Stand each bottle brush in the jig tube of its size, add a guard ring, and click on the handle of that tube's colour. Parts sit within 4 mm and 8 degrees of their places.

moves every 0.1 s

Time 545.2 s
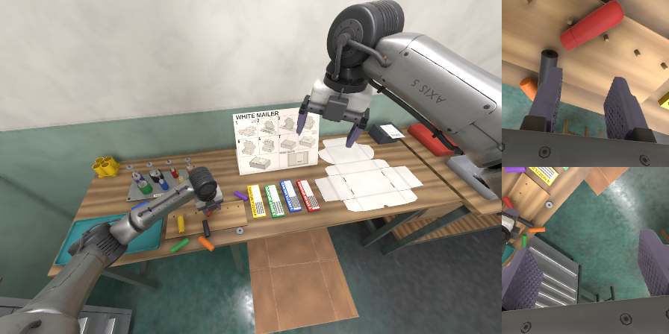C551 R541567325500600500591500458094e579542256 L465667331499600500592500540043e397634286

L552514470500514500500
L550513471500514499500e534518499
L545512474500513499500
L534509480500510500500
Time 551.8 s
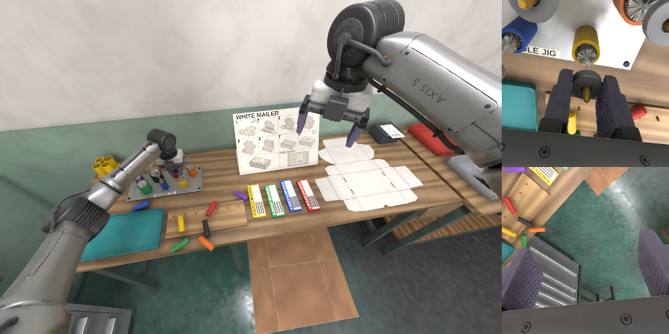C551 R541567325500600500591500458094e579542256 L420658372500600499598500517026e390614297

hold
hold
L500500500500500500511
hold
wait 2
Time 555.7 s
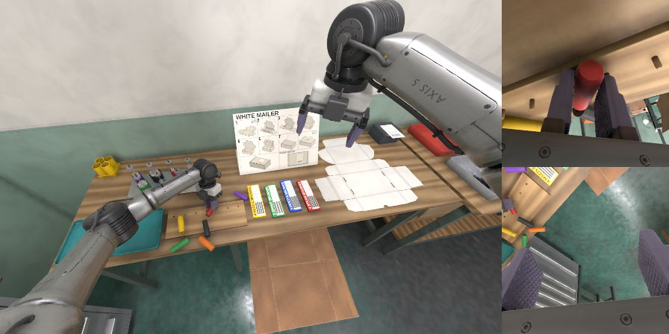C551 R541567325500600500591500458094e579542256 L459681343506592462590479462022e405625298

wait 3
L500500500500500500490
L500500500500500500490
L500499500500500500490
L500495500
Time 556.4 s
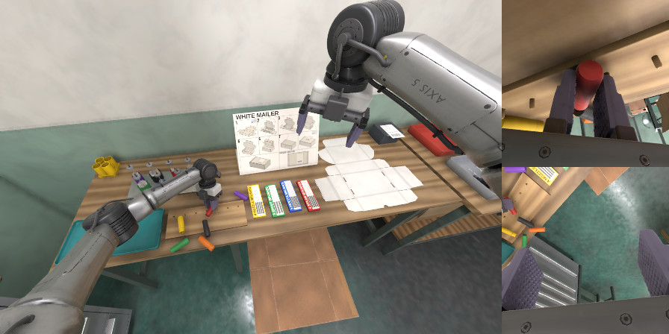C551 R541567325500600500591500458094e579542256 L459681343506592462590479462020e405625298

L500488501501499501500
L497476501503498503500
L493466500506496505500
L484464500513492511500
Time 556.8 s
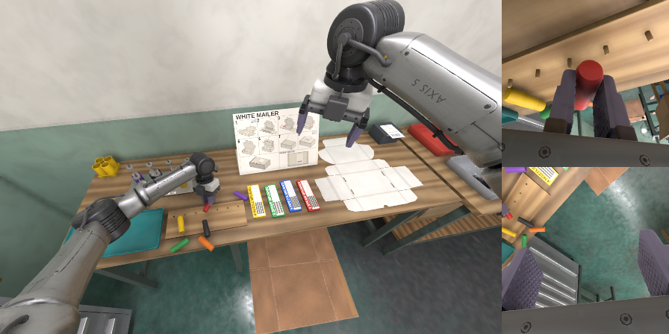C551 R541567326500600500591500458094e579542256 L457669343502595470593488465020e400621299

L475466501520487516500
L470468503525484518500
L468469507529482517500
L466471514532482515500
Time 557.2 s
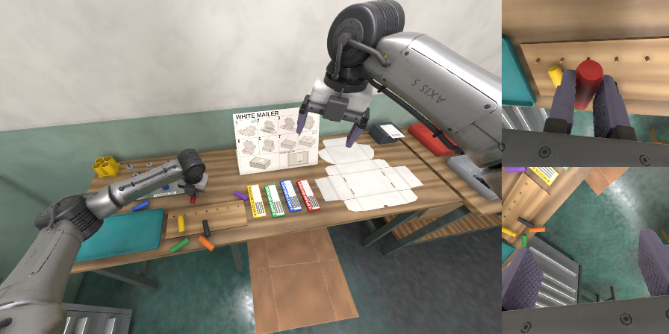C551 R541567325500600500591500458094e579542256 L443655345479598507597521492020e387612296

L465473520533482513500
L464475528534483511500
L463476535535484508500
L461478543537486506500
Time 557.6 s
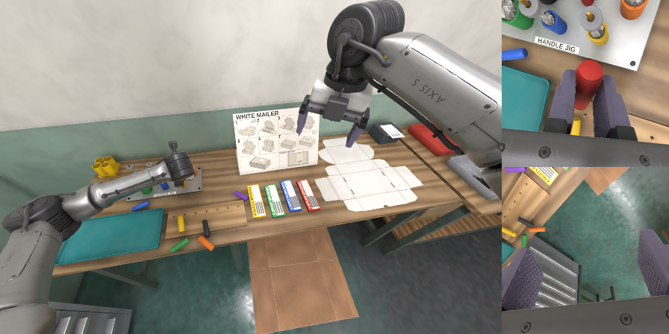C551 R541567325500600500591500458094e579542256 L427644359459578547590529531020e379606293

L460480549538488504500
L461482554538490502500
L463485553536492501500
L472495541528496500500
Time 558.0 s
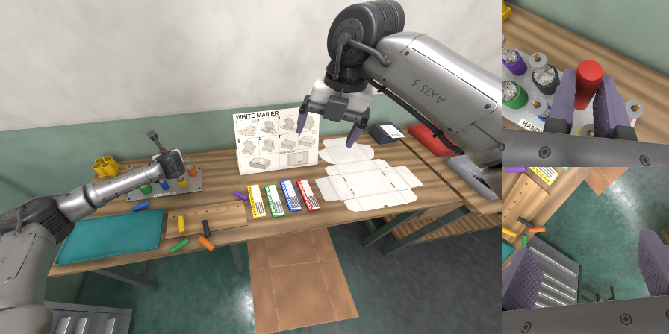C551 R541567325500600500591500458094e579542256 L412637379449547572584510553020e376605291

L482505527518498500500
L492509513509499500500
L498508505
L500505501
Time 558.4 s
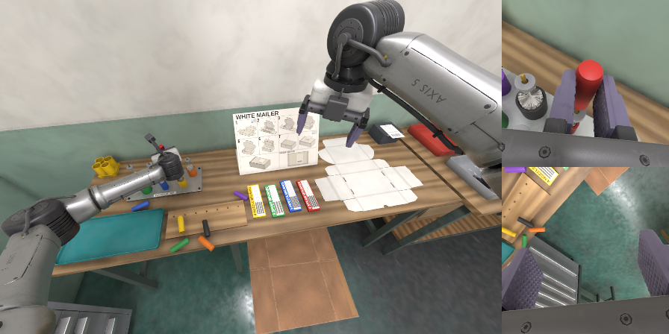C551 R541567325500600500591500458094e579542256 L407639386447534578583500556020e377608291

hold
hold
hold
L500503500499500500500
L500507500498500500500
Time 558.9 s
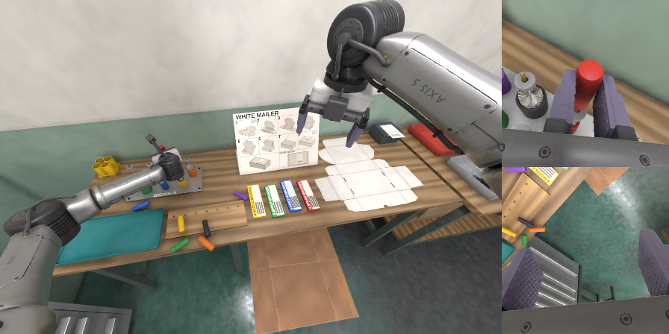C551 R541567325500600500591500458094e579542256 L407640386447535578583501556020e378609291

L500508500
L500508500499500500500
L500508500
L500509499
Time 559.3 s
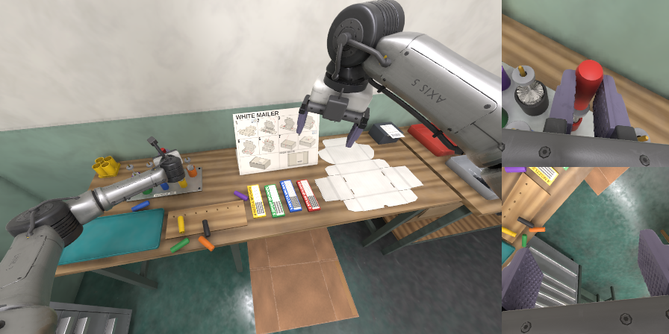C551 R541567325500600500591500458094e579542256 L407644386447536577583502556020e378610291

L500510499
L501511498499500500500
L501510498
L501514496497500499500
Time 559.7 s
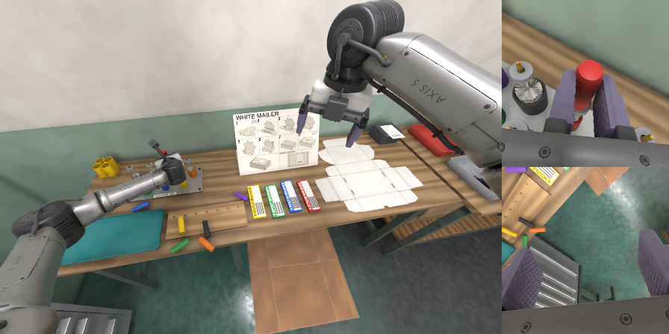C551 R541567326500600500591500458094e579542256 L407646386447535577583502556020e379611290

L501515495
L501517494
hold
hold
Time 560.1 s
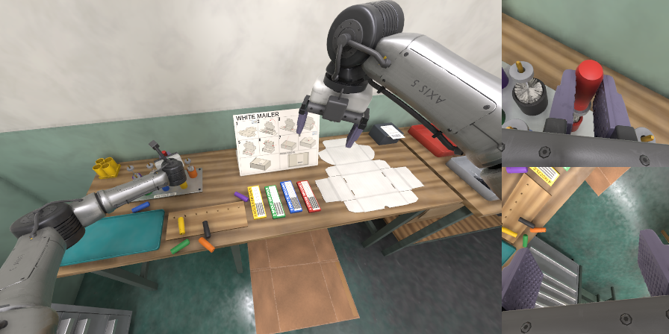C551 R541567326500600500591500458094e579542256 L407646386447535577583501556020e379612290

L501512496
L501506497497501499500
L501501498
L500497499499500500500
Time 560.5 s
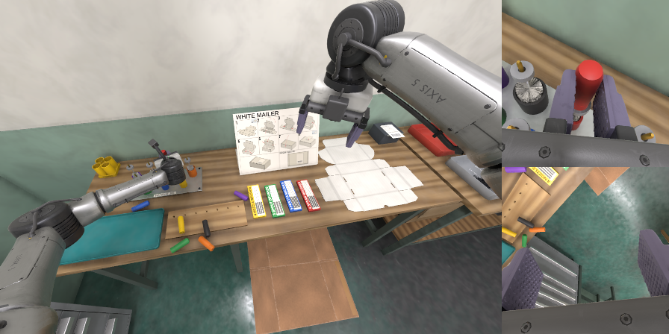C551 R541567325500600500591500458094e579542256 L407646386448536577583502555020e379611290

L500496500
L500496501
hold
hold
hold
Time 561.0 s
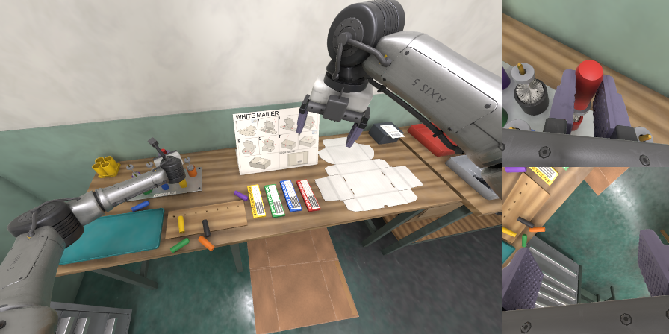C551 R541567325500600500591500458094e579542256 L407645386447536577583502556020e379610291

L500501500
L500503500
L500504500
L500503500500500500512
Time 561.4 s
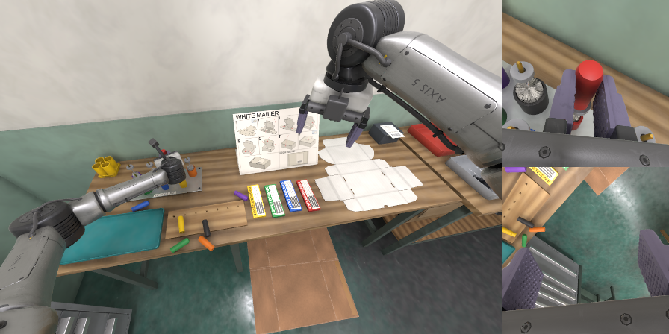C551 R541567325500600500591500458094e579542256 L407646386447536577583502556020e379611291

L500501500
hold
hold
hold
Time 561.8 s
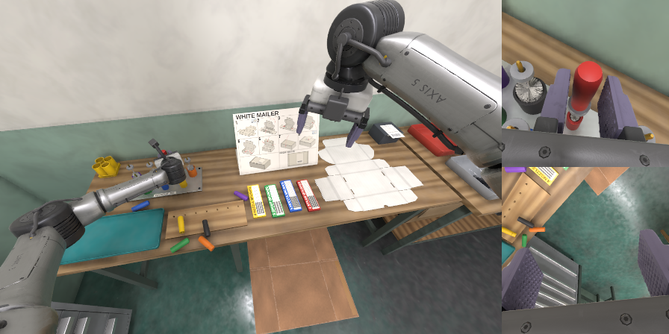C551 R541567325500600500591500458094e579542256 L407646386447536577583502556032e379611291

hold
L500500499500500500506
L503498496
L506496491
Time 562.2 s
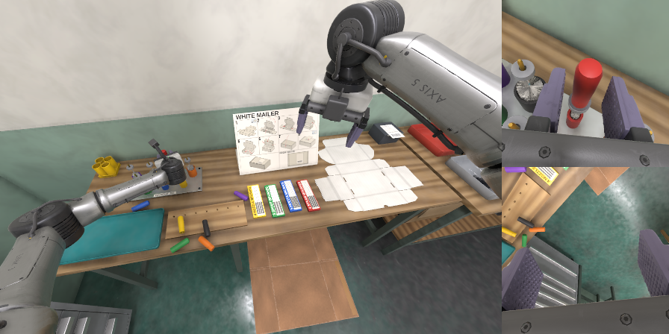C551 R541567325500600500591500458094e579542256 L408646385447536577583502556038e379611291

L512494482499500499500
L519496473497501498500
L526505464492502496500
L531514457487503494500
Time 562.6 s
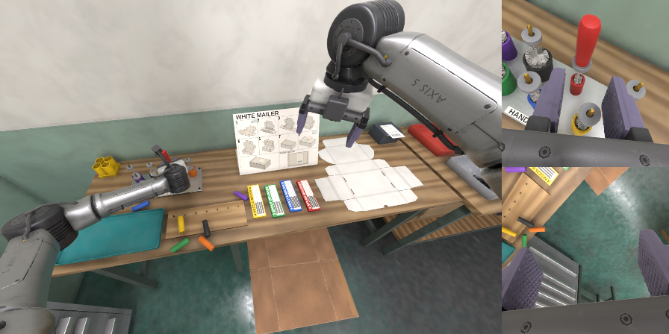C551 R541567325500600500591500458094e579542256 L416645374450542576584502554038e376610289

L536520452484504492500
L538523449483505491500
L539525448483505491500
L539525447483506491500e506511498
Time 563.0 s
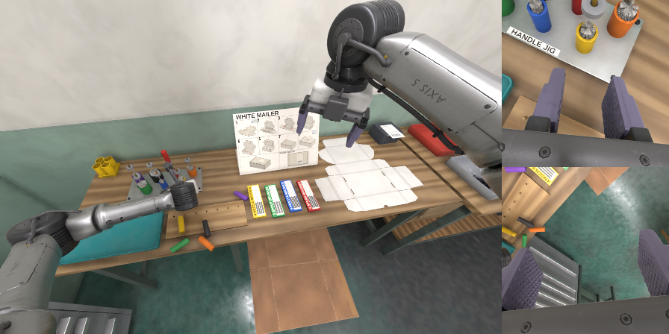C551 R541567325500600500591500458094e579542256 L434656349464567564589504546038e377614287

L540525447483506491500
L539524447483506491500
L538522450483506490500
L533520455485505491500
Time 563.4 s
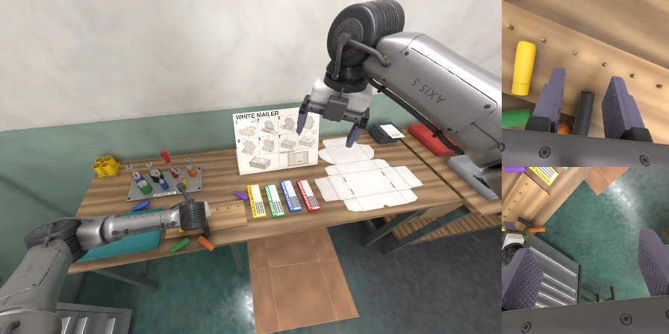C551 R541567325500600500591500458094e579542256 L449664329478584550592502538038e380621285

L523514469490503494500
L513507484495502497500
L505503494
hold
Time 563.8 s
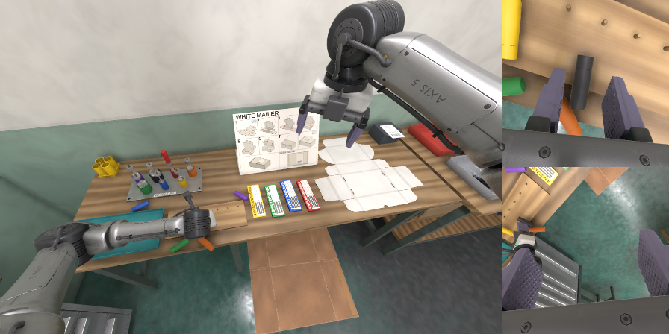C551 R541567325500600500591500458094e579542256 L455668320484589543594500535038e383625284

hold
hold
L500503500
L500507500499500499500
L500513500
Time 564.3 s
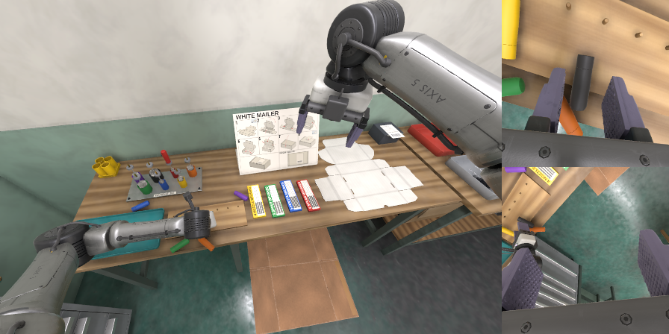C551 R541567325500600500591500458094e579542256 L455670320485589542594500535038e383625284

L500518500500501500500
L500521499
L500521499
L500515500
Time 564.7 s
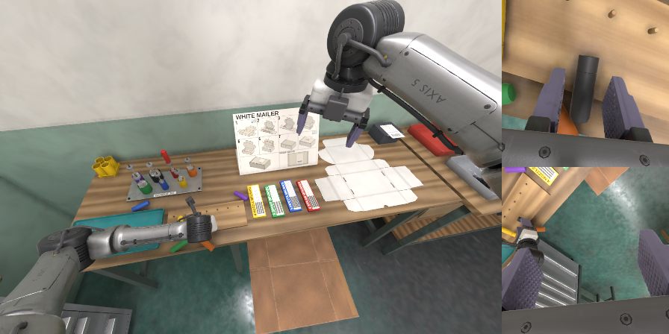C551 R541567325500600500591500458094e579542256 L455679320485590542594500534038e383628282

L500508501500500500467
L500503500
L500501500
hold
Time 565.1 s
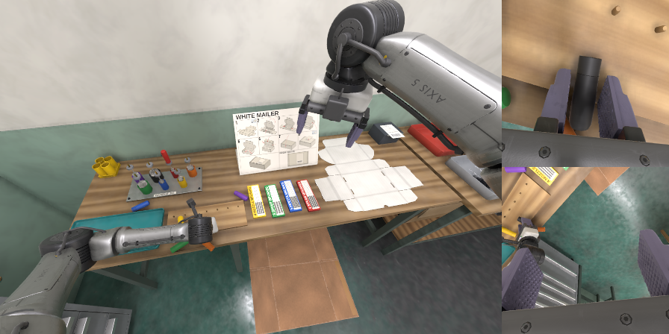C551 R541567325500600500591500458094e579542256 L455681320485589542594500534025e384628282

hold
L500500500
L500500500500500500490
L500500500500500500490
L500499500500500500490
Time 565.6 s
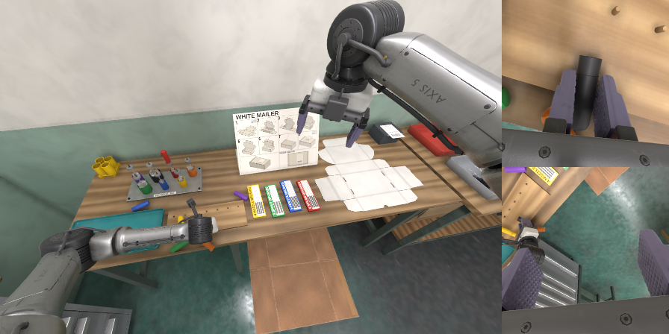C551 R541567325500600500591500458094e579542256 L455681320485590542594500534021e384628282

L500495500
L499489500
L498477501501498499500
L496467504502496498500
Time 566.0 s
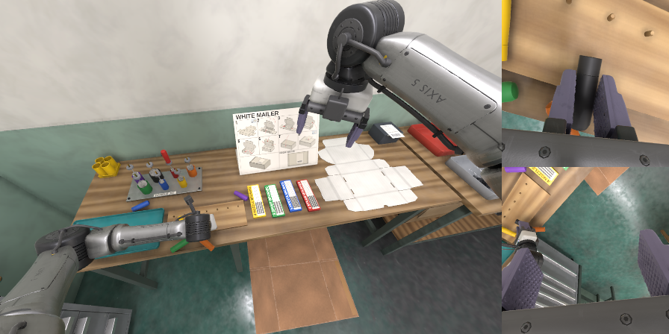C551 R541567325500600500591500458094e579542256 L455673321485589543593499536021e383626283

L489465511505489495500
L481469518508481490500
L474474523511474485500
L470477526513470482500
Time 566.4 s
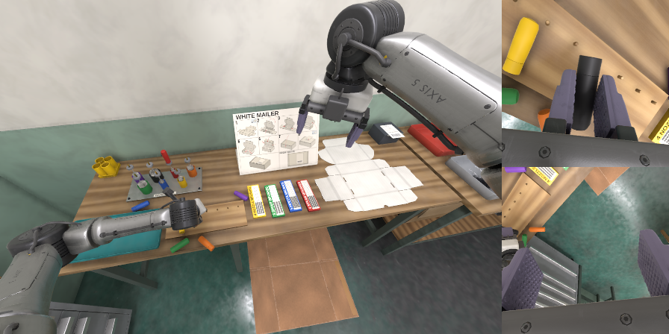C551 R541567325500600500591500458094e579542256 L446660329486586550575477561021e376619282

L468478528513469480500
L468479529513470479500
L469481529514471478500
L469482528514471477500
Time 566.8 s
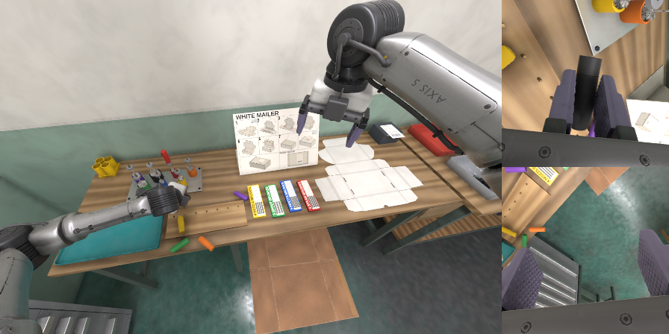C551 R541567325500600500591500458094e579542256 L432651342488579561529444578021e366611277

L468483528513472476500
L468484528512472475500
L469486528512473475500
L469488528513474474500
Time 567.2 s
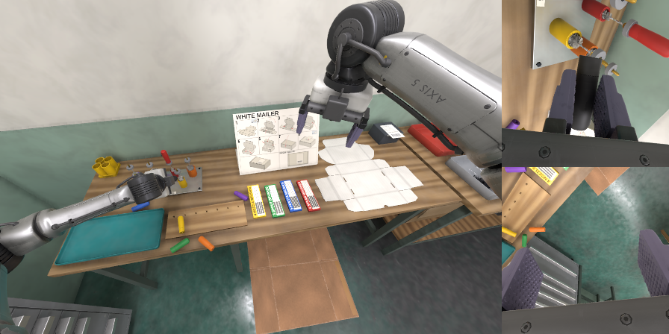C551 R541567325500600500591500458094e579542256 L420645353489572569480431569021e360604272

L469490528513475472500e492499487
L469491527512476471500e495506487
L469493527512477471500e499516486
L469494528512478470500e504526487
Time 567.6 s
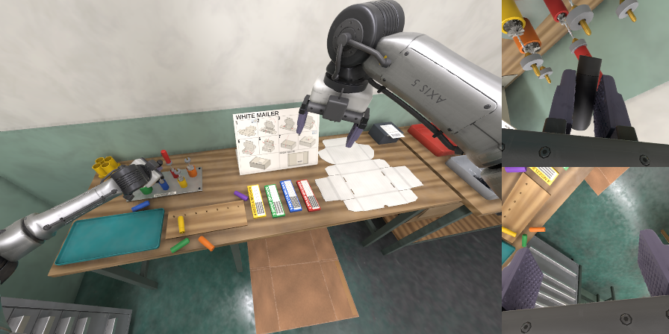C551 R541567325500600500591500458094e579542256 L406641365492562578430441540021e357606266

L469495527511479469500e509532488
L469496527511480469500
L470497526511481470500
L473500524509483472500
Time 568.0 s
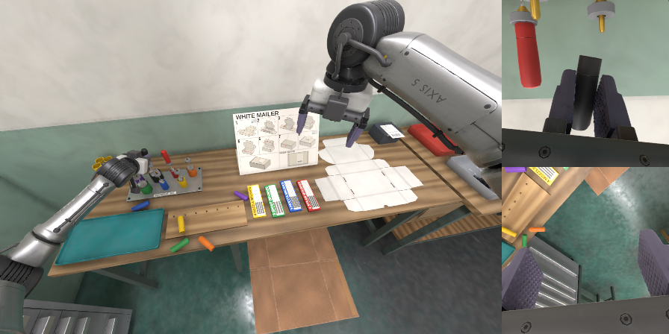C551 R541567325500600500591500458094e579542256 L390639378494551586401483503021e363621262

L482506517507489479500
L490511511504494488500
L496511505502497495500
L500507501501499498500
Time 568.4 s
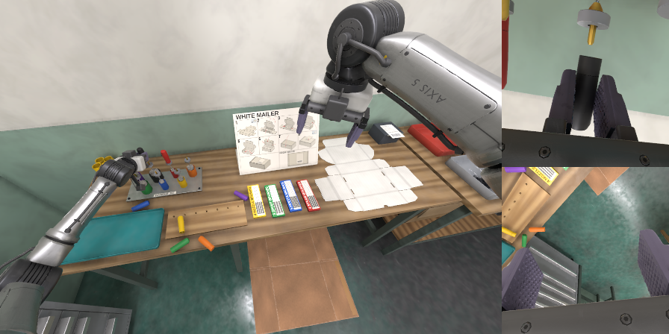C551 R541567325500600500591500458094e579542256 L386643382494547588400500493021e368628263

L501504500
hold
hold
hold
L501501500
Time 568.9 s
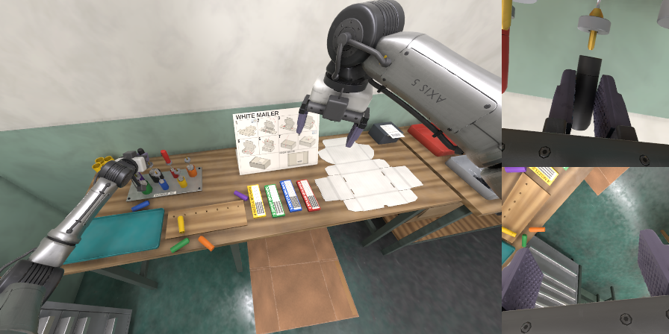C551 R541567325500600500591500458094e579542256 L386644382494547588400500493021e369629262

L502503499
L501505499500500499500
L500507500
L500508500
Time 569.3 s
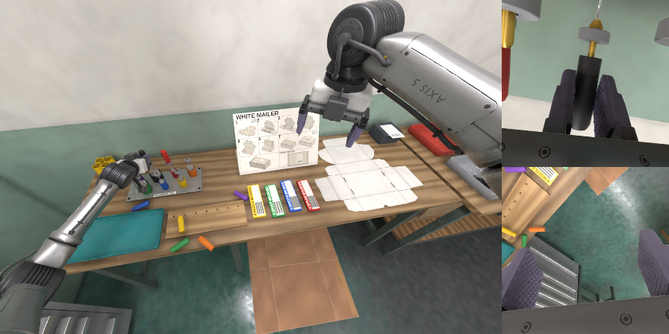C551 R541567325500600500591500458094e579542256 L386646382495547588400501494021e370630262

L501509500
L500511499
L500511498499500500500
L501511497498500500500
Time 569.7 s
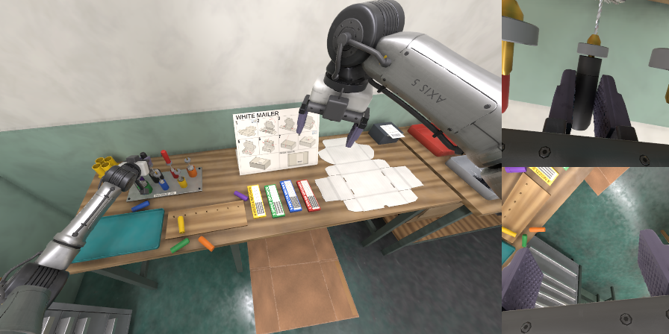C551 R541567326500600500591500458094e579542256 L386649382495547588400501494021e371632261

L501514496
L502517495496500499500
L502518495
hold
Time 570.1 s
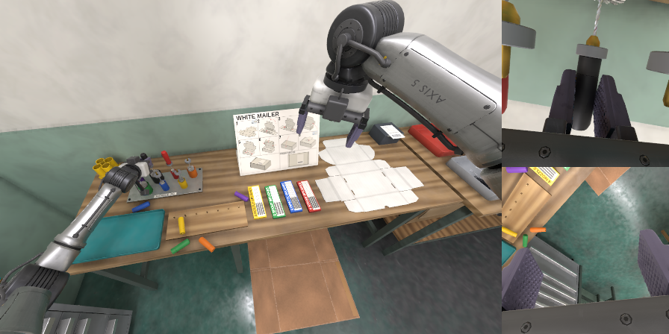C551 R541567326500600500591500458094e579542256 L386650382495546589400501494021e371632260

L502517495
L502512496496499499500
L502507498497499500500
L501502499498500500500
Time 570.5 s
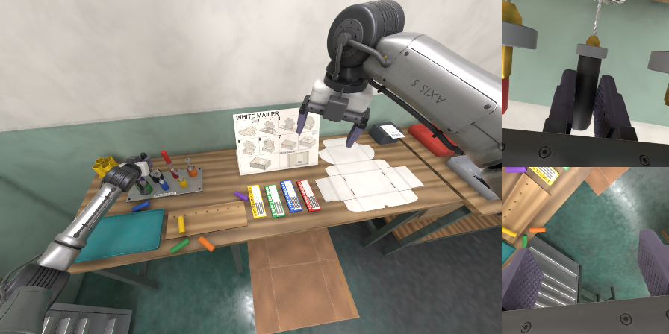C551 R541567326500600500591500458094e579542256 L387649382494546589400500493021e371632261

L500498500499500499500
L500496500
hold
hold
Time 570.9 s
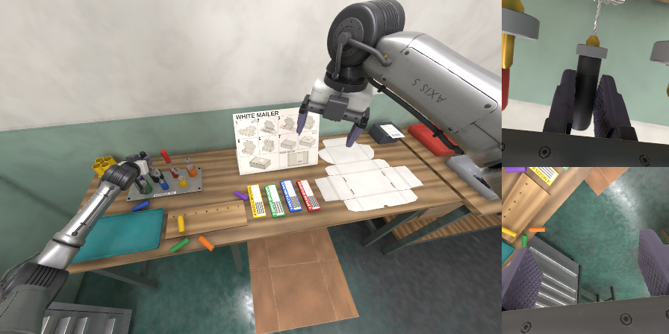C551 R541567325500600500591500458094e579542256 L386648382495547588400501493021e371631262

hold
L500501500
L500503500
L500503500
L500502500500500500511
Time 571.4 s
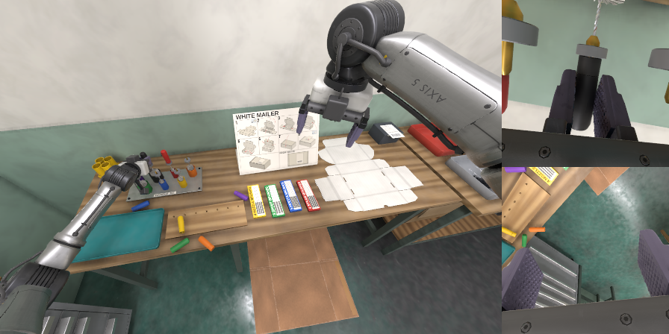C551 R541567325500600500591500458094e579542256 L386649382495547588400501493021e371632262

hold
hold
hold
L501500499500500500506
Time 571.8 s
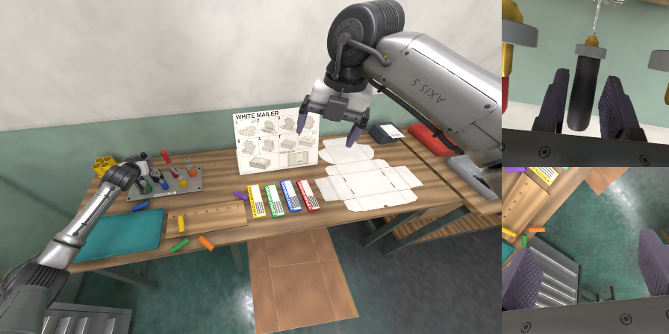C551 R541567325500600500591500458094e579542256 L386649382495547588400501493036e371632262

L501498496
L500496490
L500491479
L502488469499501501500
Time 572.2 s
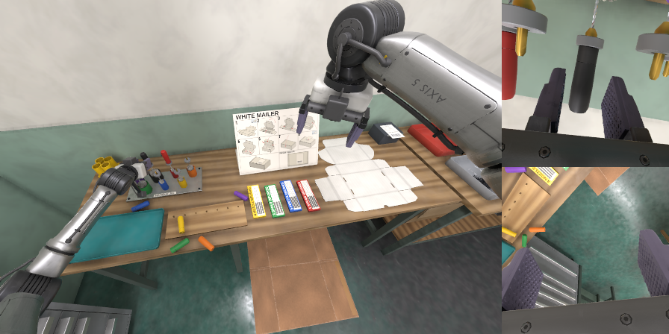C551 R541567325500600500591500458094e579542256 L387646375495547588400501493038e369632257

L507492468497503504500
L512497471494506508500e482485484
L521505473489513514500
L529512473484520519500
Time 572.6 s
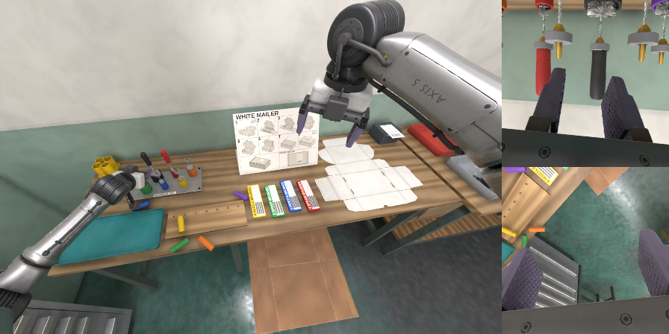C551 R541567325500600500591500458094e579542256 L394647362499557582402485509038e361625250

L534516471481524521500
L536518469481527521500
L537518468481529519500
L537517467481531517500
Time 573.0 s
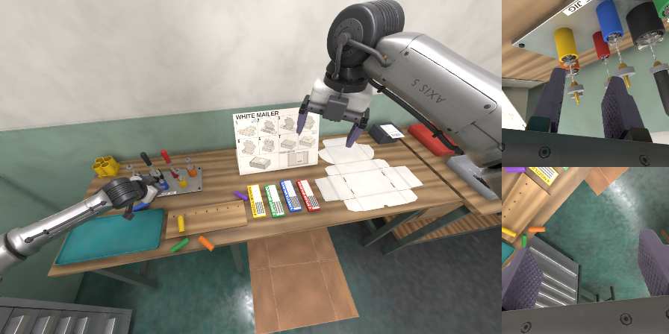C551 R541567325500600500591500458094e579542256 L410654349508579561422466553038e353606258

L536517467482533516500
L535517467483534514500
L536516466484535511500
L536516466485536508500
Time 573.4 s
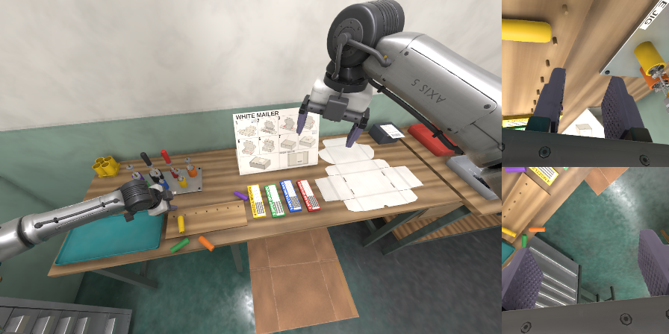C551 R541567325500600500591500458094e579542256 L426661334515593534467472590038e355599268

L537515467486537505500
L536514468486537503500
L536514467487537501500
L535514467488537499500
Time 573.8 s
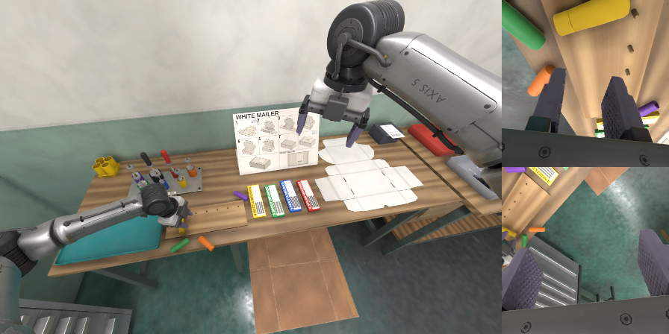C551 R541567325500600500591500458094e579542256 L441668319523597504522491597038e362610272

L533513469489535496500
L529511474490530495500
L519507482493520496500
L510504490497511497500
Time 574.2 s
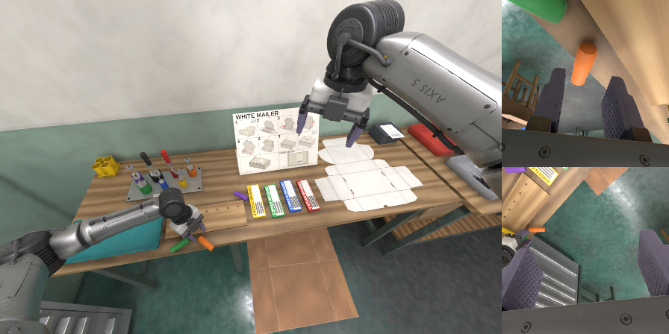C551 R541567325500600500591500458094e579542256 L452672309526595482557500582038e370619276

hold
hold
L500500501500500500500
hold
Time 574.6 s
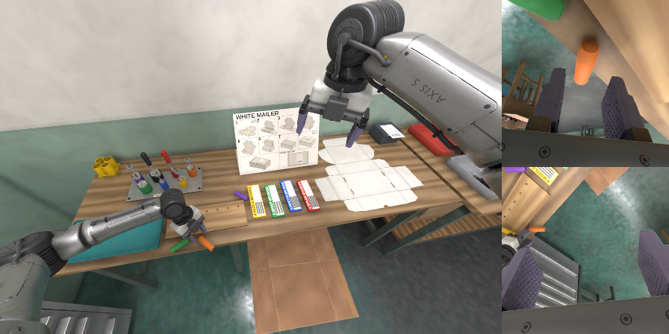C551 R541567325500600500591500458094e579542256 L453672309526595481559500581038e371620276

L501500499
L503503497
L507507495
L510513493
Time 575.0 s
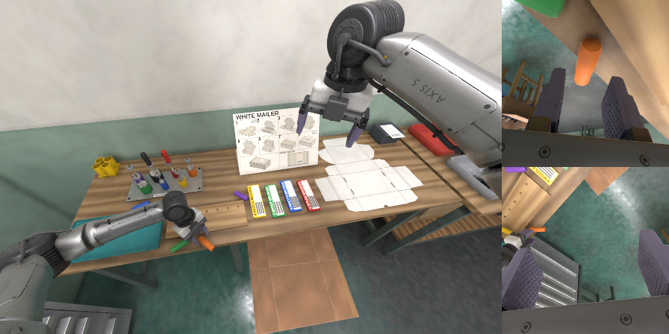C551 R541567325500600500591500458094e579542256 L455674307526595481559500581038e372622275

L511518493
L507522495e509516494
L502521498
L500515500
